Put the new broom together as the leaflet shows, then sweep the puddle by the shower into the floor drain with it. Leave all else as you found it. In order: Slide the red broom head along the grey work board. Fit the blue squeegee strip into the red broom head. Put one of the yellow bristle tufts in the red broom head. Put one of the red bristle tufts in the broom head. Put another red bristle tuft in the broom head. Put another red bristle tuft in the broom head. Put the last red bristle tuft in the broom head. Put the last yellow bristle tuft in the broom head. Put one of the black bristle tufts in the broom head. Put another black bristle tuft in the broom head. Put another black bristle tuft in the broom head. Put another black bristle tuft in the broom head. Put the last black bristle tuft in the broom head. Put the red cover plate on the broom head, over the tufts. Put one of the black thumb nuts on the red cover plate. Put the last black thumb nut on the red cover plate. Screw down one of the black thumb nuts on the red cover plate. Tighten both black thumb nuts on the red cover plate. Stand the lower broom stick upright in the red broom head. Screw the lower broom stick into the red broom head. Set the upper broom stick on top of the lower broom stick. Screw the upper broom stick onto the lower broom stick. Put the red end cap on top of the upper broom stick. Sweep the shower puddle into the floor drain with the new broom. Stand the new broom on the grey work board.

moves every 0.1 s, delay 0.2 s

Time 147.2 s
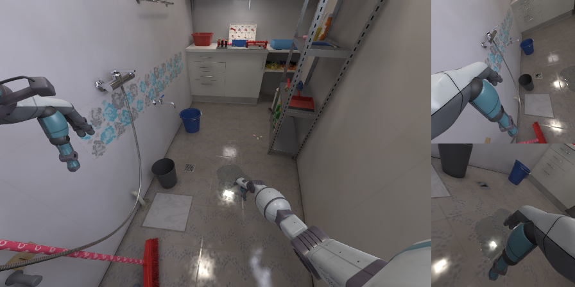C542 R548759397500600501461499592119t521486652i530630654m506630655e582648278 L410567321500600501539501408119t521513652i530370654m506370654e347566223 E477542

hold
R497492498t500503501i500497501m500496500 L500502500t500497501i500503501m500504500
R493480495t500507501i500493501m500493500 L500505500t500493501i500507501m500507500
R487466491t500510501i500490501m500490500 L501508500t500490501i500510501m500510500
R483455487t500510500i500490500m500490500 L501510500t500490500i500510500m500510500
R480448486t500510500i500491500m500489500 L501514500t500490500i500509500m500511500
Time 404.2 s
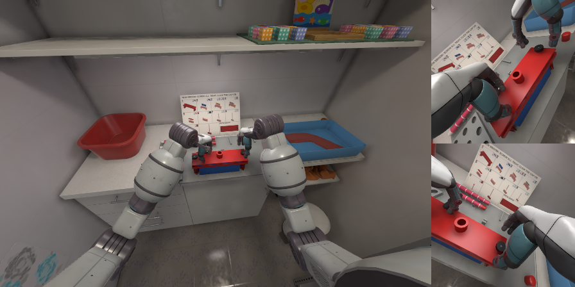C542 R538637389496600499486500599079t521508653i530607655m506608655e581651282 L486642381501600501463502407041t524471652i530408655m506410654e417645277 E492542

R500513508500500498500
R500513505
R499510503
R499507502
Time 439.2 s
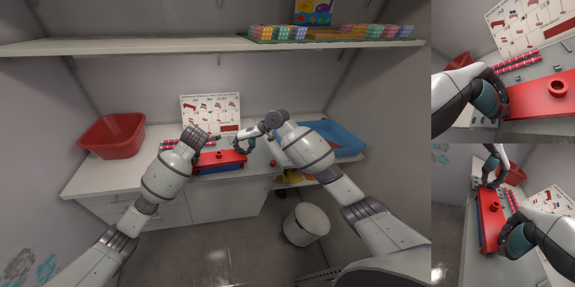C542 R538642388500600499415500553023t521538653i530583655m506581654e622624290 L472641377499600499531500405025t522468653i530421655m506424654e413643277 E492542

R497500500501553500500t501509498i500495499 L500499499500562498500t500494499i500505499m500500499
R497499501501551499500i500497500 L500499499500561498500t501490498i499507498m500501499
R498499501501550499500i500498500e459527501 L500500499499559497500t500490498i499508498
R498499501501548499500t502508498 L499499499499557497500i500509498m500502500
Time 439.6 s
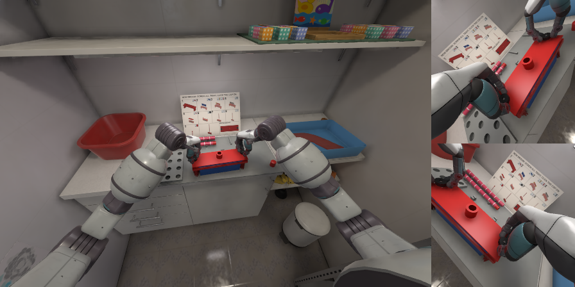C542 R537642388499600499463500593020t521539653i530580654m506580654e618631285 L472641377497600500459499409022t522465653i530421655m506425654e397637275 E492542

R498499502501546499500t502509498i499496499m500495499 L499499500499554497500e493476523
R498499502500534498500 L499499500499540498500m500502499
R499499501500518498500 L500499500499521498500t501492498i499510497
hold
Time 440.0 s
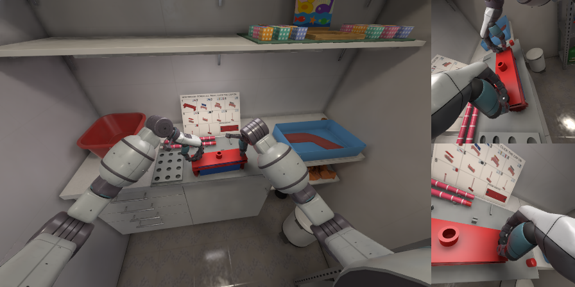C542 R537642388498600500526500596020t522539653i530580654m505579654e602641286 L472641377499600501407500463020t521464653i530420655m506426654e388626282 E492542

Rt501508498i500497499
Rt500506499i500498500m501497499 Lt501495499i500507498m500500501
hold
Rt500504499i500499499m500498499 Lt501497500i500504499m500501500
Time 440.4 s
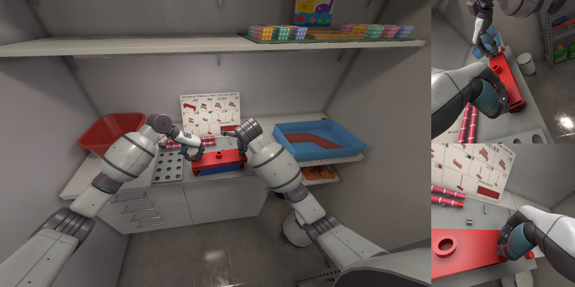C542 R536642389499600500535500594020t522539653i530580654m505579654e596642288 L472641377501600501404501473020t521464653i530421655m506427653e388624284 E492542

Rt500501500i500500499m499500500 Lt500499500i500501500m500500499
Rt500500499 Lt500500499i499500500
R500500500t500499500i500501500m500501500 Li500499500m500499500
Lt500501500m500498500
Rt500499500i500502501m500502500 Lt500501500i500499500
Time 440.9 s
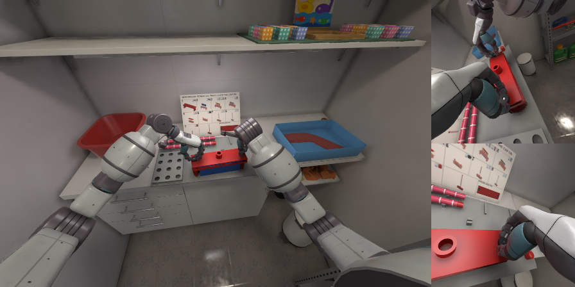C542 R537642389499600500535500594022t522538653i530581654m505580655e596642288 L472641377501600501404501473022t521465653i530419655m506426653e388624285 E492542

Rt500497500i500504501m500504500 Lt500504501i500496500m500496500
Ri500502500 Lt500503500
Rt500497500 Lt500502500m500494500
Rt500498500i500499500 Li500500499m500494500
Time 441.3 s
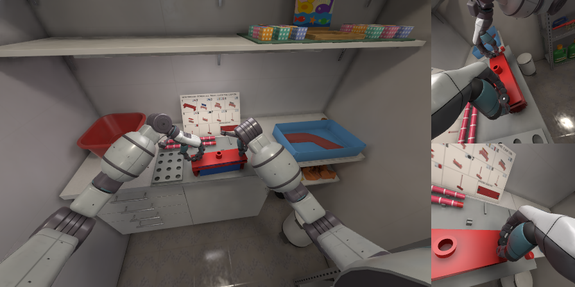C542 R537642389499600500535500594029t522535653i530585655m505584655e596642288 L472641377501600501404501473029t521468653i530416655m506422653e388624285 E492542

Rt500498500m501500500 Lt500499500m500495500
Lm500498501
R500500500500493500500 L500500501500492501500m500499501
R501500499500480500500 L500500501500476501500
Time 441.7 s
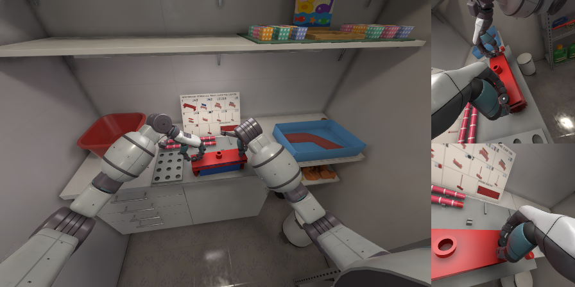C542 R537642389500600500535500594031t522533653i530584655m506584655e596642288 L472641377501600501404501473032t521468653i530416654m506417654e388624285 E492542

R502499498500467500500 L501500500500460500500
R503499498500458501500 L502499499501451500500e505522477
R503499499500454501500 L502499499501447500500
R503500500500452501500 L502499501501444501500
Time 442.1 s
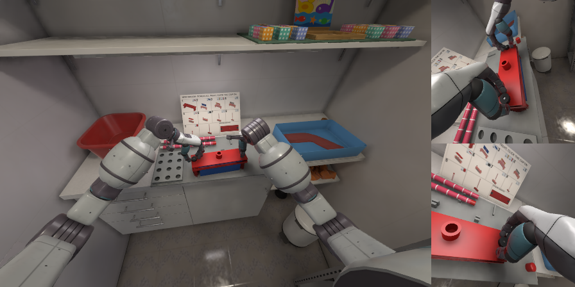C542 R537642388501600500504500600031t522532653i530584655m506584655e603640286 L472641377500600500421500439032t521468653i530416654m506416654e388626280 E492542

R502499500500451502500 L501500502500441501500t501500500
R503499501499449502500 L501499502501439501500
R503499502499448502500 L501499501501438501500
R503499503499450502500 L501498501501441502500
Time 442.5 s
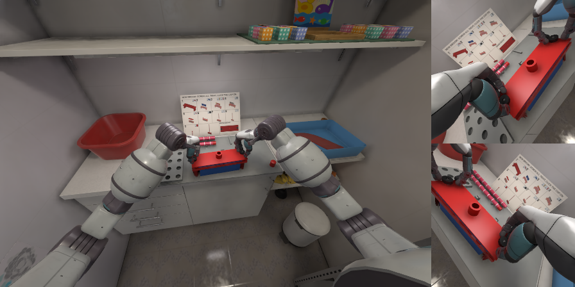C542 R537642388501600501441500581031t522532653i530584655m506584655e619630286 L472641378501600499487499401033t520469653i530416654m506416654e397636276 E492542

R502499503500456502500 L501499502500448502500t501498500
R501499502500472501500 L501499501500467502500t501497500
R500499501 L500499500500486502500
R499499499499498500500 L499499499
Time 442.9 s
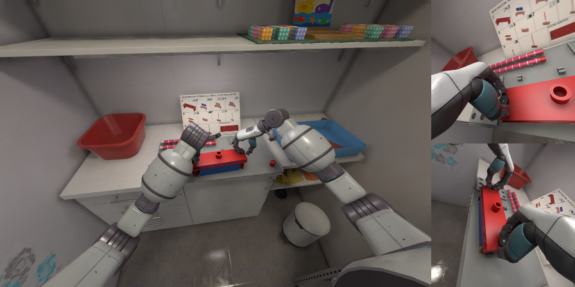C542 R538642388500600501404500529032t522532653i530584655m506584655e623621294 L472641378502600500559499420033t521470653i530416654m506416654e419643280 E492542

hold
hold
Rt500504500i500496500m500496500 L500501500t499499500i500502500m500503500
R500501501t500505500i500494500m500494500 Lt499500500i500504500m500505500
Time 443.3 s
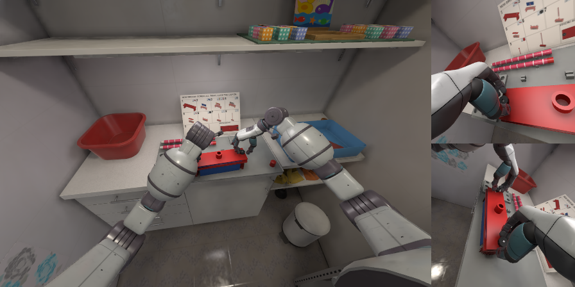C542 R538641389500600501403500525031t522532653i530584655m506584655e622620296 L472641378500600500564500423032t522468653i530416654m506416654e423644282 E492542

Rt500505500i500499500m500494500 L499501499m500505500
Rt500504500m500500499 Li500504500m500505500
R500501500t500504500 L499501498i500504500m500505500
Rt500500499i500498499m500498499 Li500504500m500505500
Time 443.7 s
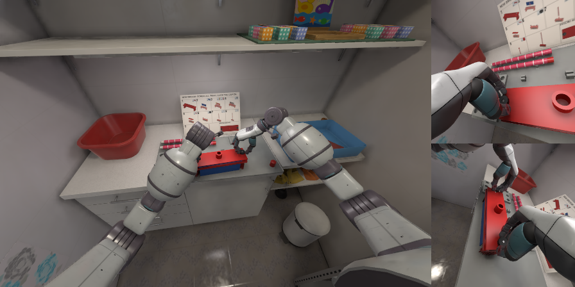C542 R538641389500600501403500525024t522537653i530582655m506580655e622620296 L472641378500600500564500423028t522469653i530420654m506421654e423644281 E492542

R499500499t500504499i500494499m500495499 Li500504500m500505500
R499500499500502500500t500508498i500492498m500493499 L500500499500503500500i500504500m500505500
R499500499500515500500t501509498e502507490 L500500499500517500500t500494499i500501499m500501499
R499500499500529500500m500496499 L501501499500534500500t500488498i500503499m500501499
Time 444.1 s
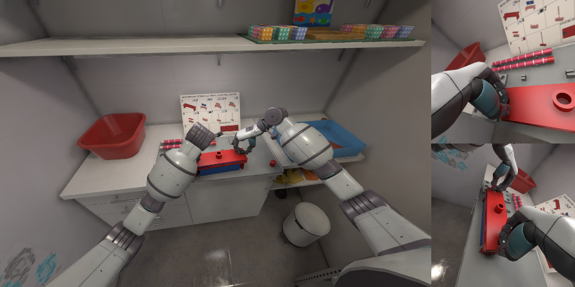C542 R538642388500600501403500525022t522538653i530580655m506580654e622620296 L472641377500600500564500423024t522469654i530424655m506427655e423644281 E492542

R499500498500542500500i499495499 L500500499500550500500t501484496i500507497m501503498e446490486
R499500498501549500500t501510497i499494498e498520477 L500500499500558499500
R498500499501552500500t502511497i499493498m501495498 L499500500500562499500t500486497i499510497m500506498
R498500500501552500500t502512497i499492498 L499500500499562498500
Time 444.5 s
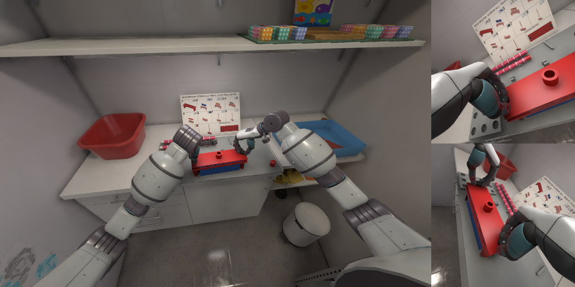C542 R537642388500600500422500563020t521539653i530580654m505579655e623623290 L472641377498600500518500402021t523466653i530423654m506426655e411642278 E492542

R498500501501550499500 L499500500499560498500
R498500501501548499500 L499500500499557497500
R498500502500546499500 L498500501499555498500e484475517
R499500502500545499500 L498500501499553498500
